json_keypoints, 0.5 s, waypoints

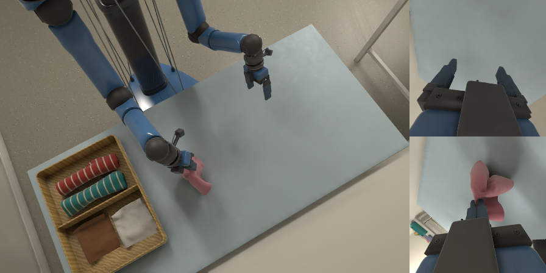R 661 -66 185, 24 34 -91, -50 -76 -42, 5. L 507 327 143, 42 0 -91, -89 -17 -42, 94. Base. Camera 932 -107 1318, -29 12 -95, 49 87 -4
{"right": {"points": [632.2, -107.3, 294.1, 667.3, -56.8, 190.2, 654.6, -76.0, 179.7]}, "left": {"points": [456.2, 326.7, 251.4, 456.2, 316.8, 119.1, 557.6, 336.5, 166.3]}, "base": [0.0, 0.0, 0.000]}

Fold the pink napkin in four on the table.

{"right": {"points": [615.3, -123.1, 333.5, 673.7, -69.6, 242.8, 662.1, -80.7, 230.9]}, "left": {"points": [456.0, 326.5, 251.7, 456.0, 316.7, 119.3, 557.3, 336.3, 166.5]}, "base": [-0.1, -0.1, 0.000]}
